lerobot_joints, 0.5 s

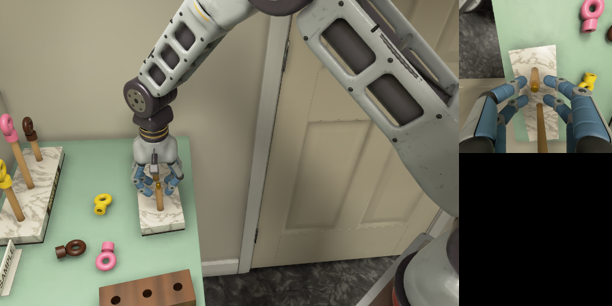R joints -13 50 95 0 35 -42, 817 134 91, 0 0 -100, 57 82 0, 26, tips 18 -21 147, 18 21 147, -18 21 147, -18 -20 147. Torso joints 501. Base. Camera 261 481 758, 52 -54 -66, -68 -73 6
{"j1.pos": -12.9, "j2.pos": 49.5, "j3.pos": 95.1, "j4.pos": -0.1, "j5.pos": 35.2, "j6.pos": -42.0, "grip.pos": 21, "thumb_x.pos": 18.4, "thumb_y.pos": -21.0, "thumb_z.pos": 146.9, "index_x.pos": 18.4, "index_y.pos": 21.0, "index_z.pos": 146.5, "middle_x.pos": -18.4, "middle_y.pos": 20.7, "middle_z.pos": 146.5, "ring_x.pos": -18.4, "ring_y.pos": -20.3, "ring_z.pos": 146.7, "t1.pos": 500.8, "forward.pos": 0.0, "left.pos": 0.0, "turn_left.pos": 0.0}

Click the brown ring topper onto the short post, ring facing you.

{"j1.pos": -13.0, "j2.pos": 46.3, "j3.pos": 95.4, "j4.pos": -0.1, "j5.pos": 38.1, "j6.pos": -42.0, "grip.pos": 38, "thumb_x.pos": 18.4, "thumb_y.pos": -33.3, "thumb_z.pos": 146.9, "index_x.pos": 18.4, "index_y.pos": 33.0, "index_z.pos": 146.9, "middle_x.pos": -18.4, "middle_y.pos": 32.8, "middle_z.pos": 146.5, "ring_x.pos": -18.4, "ring_y.pos": -32.8, "ring_z.pos": 146.7, "t1.pos": 500.8, "forward.pos": -0.1, "left.pos": -0.1, "turn_left.pos": 0.0}
